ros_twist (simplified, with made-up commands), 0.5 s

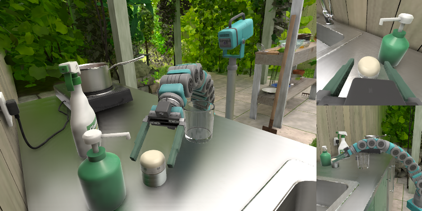R 795 -255 968, 86 -26 -44, -29 -96 0, 76. Camera 1133 -195 1222, -93 -10 -36, -8 99 -8

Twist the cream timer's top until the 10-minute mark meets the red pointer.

twist: {linear: {x: -0.074, y: 0.006, z: 0.063}, angular: {x: 0.00, y: 0.03, z: 0.34}}
gripper: {position: 0.076}
